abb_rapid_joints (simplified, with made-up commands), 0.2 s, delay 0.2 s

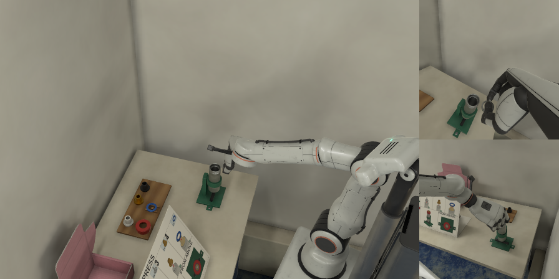R joints 4 -13 132 -64 53 93, 512 -138 216, 24 2 -97, 26 -96 5, 0, tips 25 51 154, 26 78 157, 9 64 89, -14 60 79, -31 60 72. Torso joints 503. Base. Camera 24 1007 1593, 31 -63 -71, -88 -47 3
MoveAbsJ [3.6,-12.8,132.4,-63.5,52.8,92.9], v10, fine, tool0;
g_MoveTo 0.0;
Set_thumb [24.8,51.0,154.1];
Set_index [26.4,77.6,157.1];
Set_middle [9.2,64.0,88.7];
Set_ring [-14.0,60.2,79.5];
Set_little [-31.3,60.0,72.4];
Set_torso [503.1];
Set_base [0.0,0.0,0.0];

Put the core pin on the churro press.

MoveAbsJ [3.0,-7.1,127.6,-64.7,52.4,94.3], v150, fine, tool0;
Set_thumb [25.4,54.6,152.4];
Set_index [27.1,73.3,155.0];
Set_middle [9.3,64.0,88.6];
Set_ring [-14.2,60.5,79.1];
Set_little [-30.8,59.9,72.4];
Set_base [-0.2,0.1,0.0];
